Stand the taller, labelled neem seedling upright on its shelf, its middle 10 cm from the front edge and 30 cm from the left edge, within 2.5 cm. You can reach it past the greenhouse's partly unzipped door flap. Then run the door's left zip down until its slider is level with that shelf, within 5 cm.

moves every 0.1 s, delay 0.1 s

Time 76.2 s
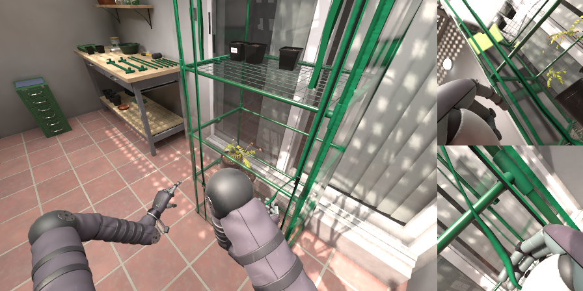C537 R550670377502518598600501497014t515525640i521555640m504553640r487553636l473556621e507577313 L446702411536550578479587455082t515525637i515391640m507465579r491467570l478468563e393619315

R501500498500499500500t500505500i500495500m500495500r500495500l500495500
R500500498501499500500t500505500i500495500m500495500r500495500l500494500
R500500498501498500500t500505500i500495500m500495500r500495500l500494500
Rt500505500i500495500m500495500r500495500
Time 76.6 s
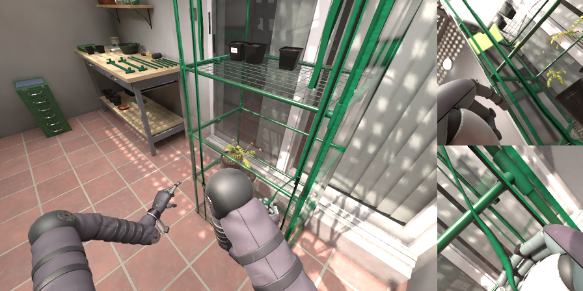C537 R550670377501517598600501498002t515531640i521549641m504546641r487547636l472549621e507577313 L446702411536550578479587455082t515525637i515391640m507465579r491467570l478468563e393619315

Rt500506500i500495500
R501499499500499500500t500507499i500495499
Rt500507498i499496498m500497498
R501499498500499500500t500512497i499494497m501496498
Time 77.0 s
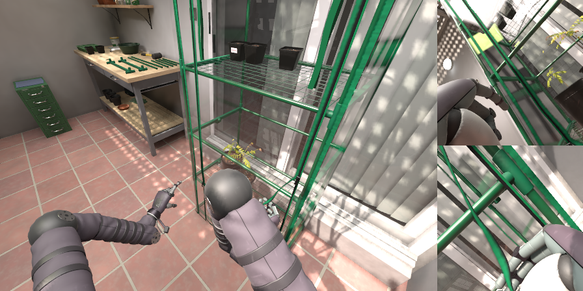C537 R550670376500517599600500500000t515531641i522546642m504544642r487542636l473545621e506577313 L446702411536550578479587455082t515525637i515391640m507465579r491467570l478468563e393619315

R501499498500499500500t501516495i499492496m501495497
hold
R500500499500499500500
hold
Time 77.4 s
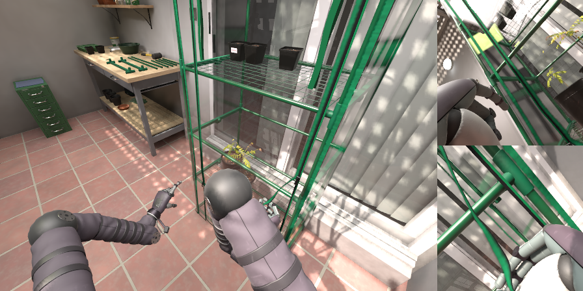C537 R550670376499517599600500501000t516532641i522546641m504544642r487542636l473545621e506577312 L446702411536550578479587455082t515525637i515391640m507465579r491467570l478468563e393619315

hold
hold
hold
hold
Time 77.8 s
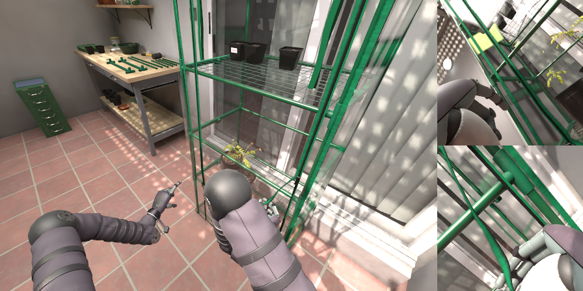C537 R550670376498517599600500502000t516532641i522546641m504544642r487542636l473545621e506578312 L446702411536550578479587455082t515525637i515391640m507465579r491467570l478468563e393619315

hold
hold
R501499499
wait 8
R502500497
R502500494500499500500
